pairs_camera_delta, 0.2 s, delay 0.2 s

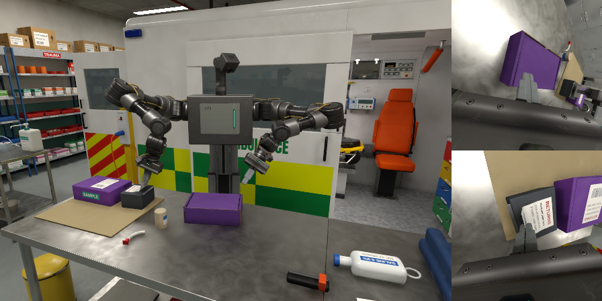R -380 148 1240, -34 88 33, -91 -39 12, 0. L 84 138 1165, -54 82 -17, -83 -56 -9, 0. Base. Camera 586, -1 -97 -26

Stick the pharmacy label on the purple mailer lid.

R: position x=-17 y=-58 z=-11 rotation rx=-0.2 ry=+0.2 rz=-0.7 grip=-1 | L: position x=+2 y=+0 z=+0 rotation rx=+0.0 ry=+0.0 rz=+0.1 | base forward=+0 left=+0 turn_left=+0.0
